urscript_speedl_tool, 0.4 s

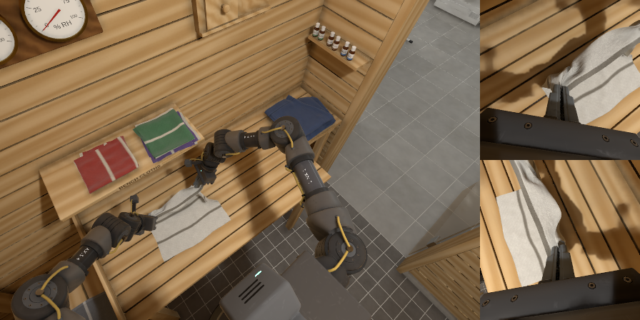R -163 1046 534, -42 88 -20, -43 0 90, 2. L -336 1047 382, 7 88 46, 99 0 -15, 3. Base. Camera 1189, 2 85 53, 100 -2 0

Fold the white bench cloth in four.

speedl(in_tool([-0.021, -0.014, 0.002, -0.01, 0.00, 0.02]), a=5) # right
rq_move(252) # right
speedl(in_tool([-0.004, 0.020, 0.011, -0.01, 0.02, -0.01]), a=5) # left
rq_move(255) # left
set_base([0.000, 0.000, 0.000])
